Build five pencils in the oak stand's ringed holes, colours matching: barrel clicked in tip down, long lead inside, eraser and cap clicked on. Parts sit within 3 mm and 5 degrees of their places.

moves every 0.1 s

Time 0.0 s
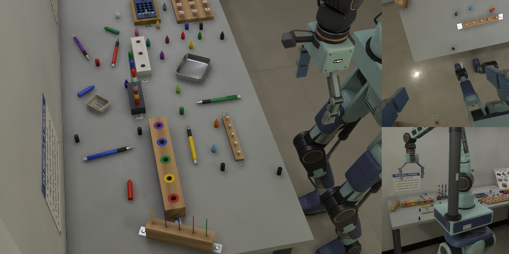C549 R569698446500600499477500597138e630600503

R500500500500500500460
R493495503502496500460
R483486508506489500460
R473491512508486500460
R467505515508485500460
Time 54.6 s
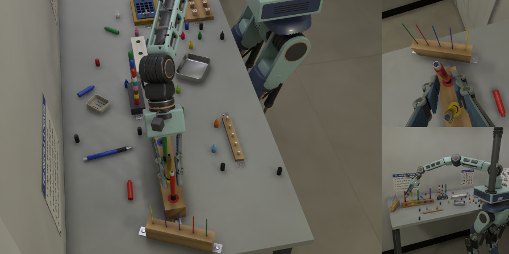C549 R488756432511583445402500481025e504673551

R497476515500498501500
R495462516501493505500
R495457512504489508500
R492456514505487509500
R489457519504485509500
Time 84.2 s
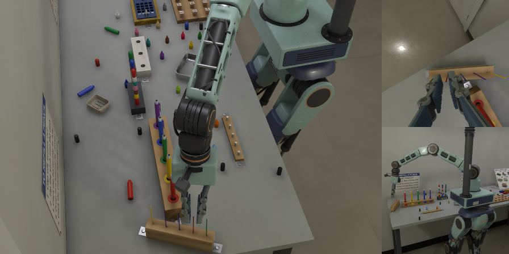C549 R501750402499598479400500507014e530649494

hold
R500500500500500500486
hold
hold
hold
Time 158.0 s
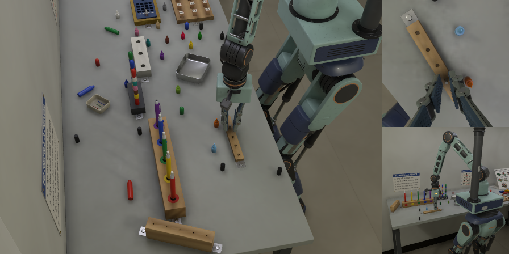C549 R530777495500600500400500507016e549625522

hold
R500500500
hold
hold
hold
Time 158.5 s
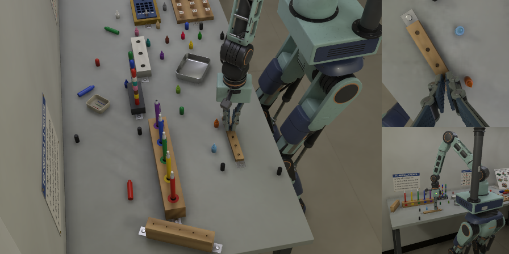C549 R530777495500600500400500507006e549625522

hold
hold
R494485499
R487470499
R476462498
R465461496
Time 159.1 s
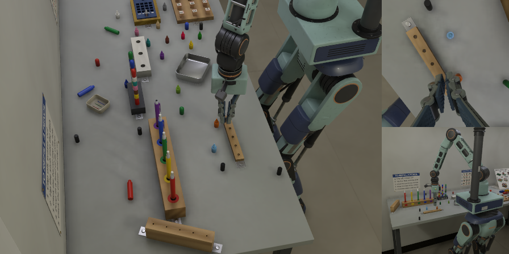C549 R524766495500600500400500507005e551620529

R459463495
R456464495
R455466495
R455468495
R453469495
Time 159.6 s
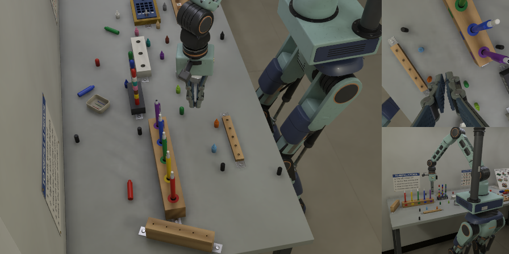C549 R501746492500600500400500507005e547618538

R454471495
R455475495
R458481495
R469494496
R482506498
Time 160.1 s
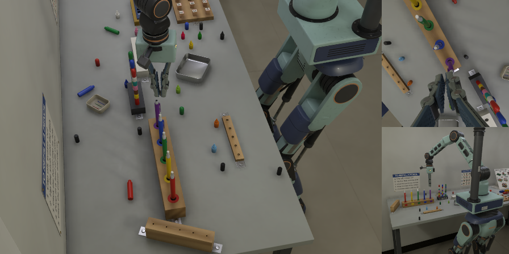C549 R478735490501600500400501507005e539624538

R492507499
hold
hold
R500500500
hold
hold
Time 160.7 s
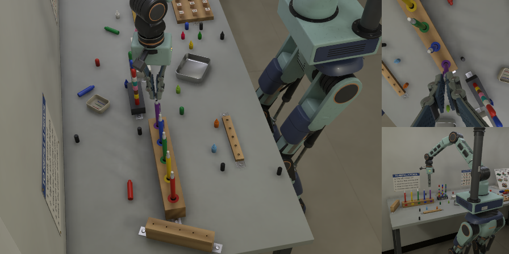C549 R476737490500600500400500507006e538626537

hold
R500504500
R500508500
R500509501e500503495
R500506501
hold
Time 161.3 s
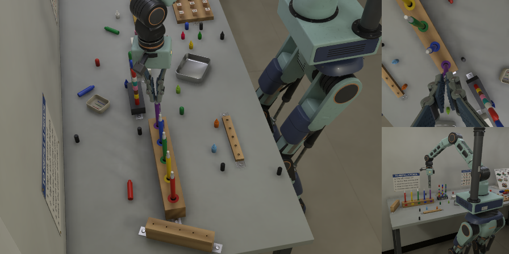C549 R476740490500600500400500507006e537627536

hold
hold
R500506499
R500511499
hold
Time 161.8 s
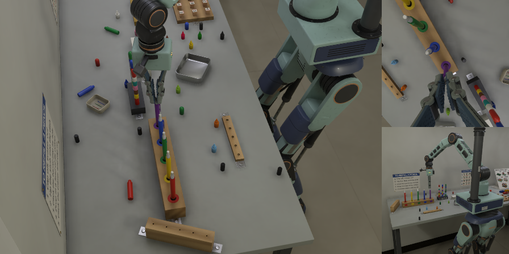C549 R476741490500600500400500507006e537627535

R501508500
hold
hold
R500504500
R500501500500500500512
R500500500
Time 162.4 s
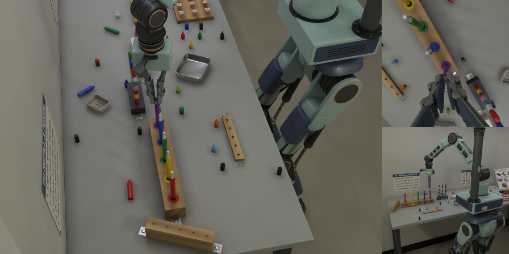C549 R476741490500600500400500507011e537627535

hold
hold
hold
hold
R503491509
R505483520500498500500
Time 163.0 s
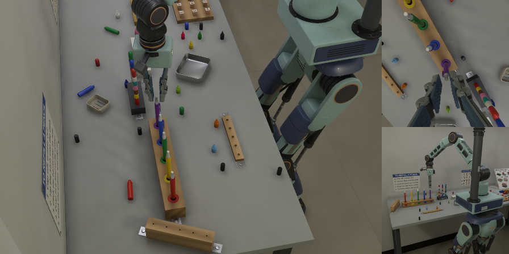C549 R477739493500600500400500506018e538626536

R509487535500497500500
R512500546500496499507
R513506553500495499500
R514507553500495500500
R514509553500495500500
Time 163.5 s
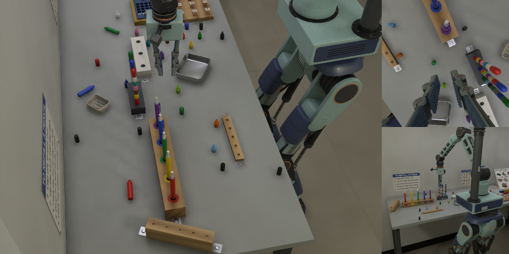C549 R484739519499600499400499498025e545616550

R514510552501495499500
R513510552501496499500
R513510552501496500500
R514511553500495500500
R514512552500495499500
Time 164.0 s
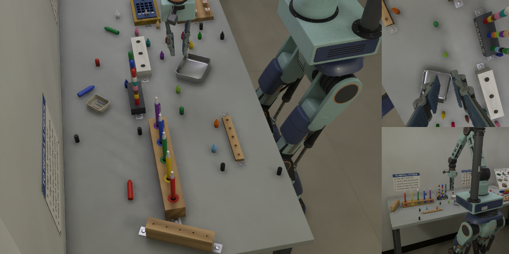C549 R492745548500600499401499489025e549611563

R513512552501495499500
R513512551501495500500
R513512552501496500500
R513513552501496500500
R513514551500495500500
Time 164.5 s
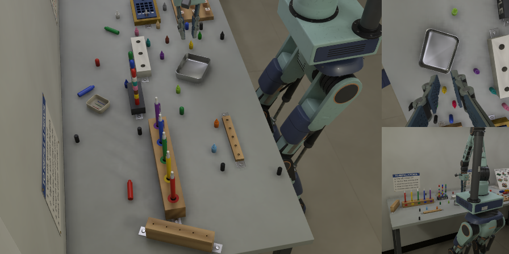C549 R499752576500600500402500480025e550610575

R513514550500495500500
R513514551501495500500
R513515551501495500500
R513516551501496500500
R513517550500496500500
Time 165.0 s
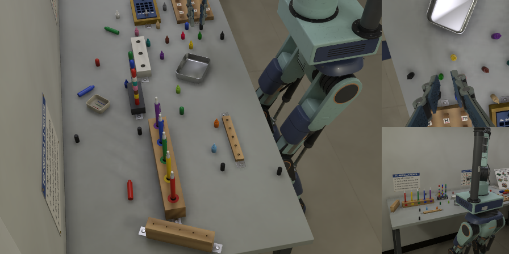C549 R507761604500600499404500471025e549614591

R512518547500496500500
R510518540501496500500
R507519529501497500500
R504517515501498500500
R501510506
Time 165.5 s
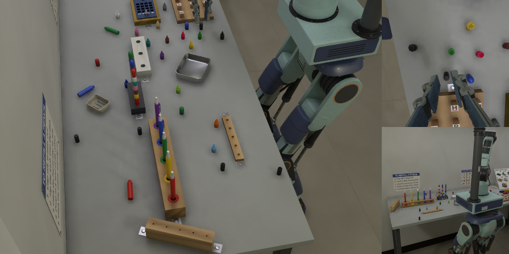C549 R511770621500600499406500465025e547621606

hold
R500500500
hold
R500501500
R500506500
R500511500
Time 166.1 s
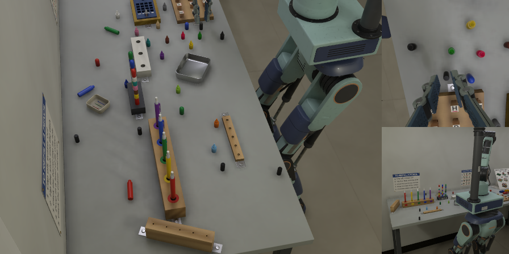C549 R511772621500600500406500466025e546623606

R500514500
R500514500
R500512500
R500508500
R500504500
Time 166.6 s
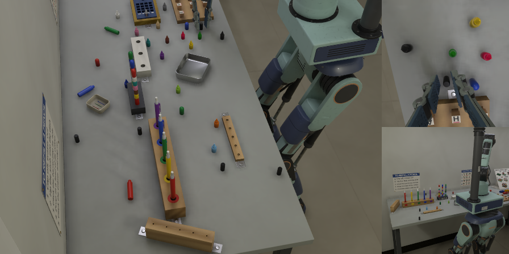C549 R511778621500600500406500466025e542627608

hold
hold
R500500500500500500475
hold
hold
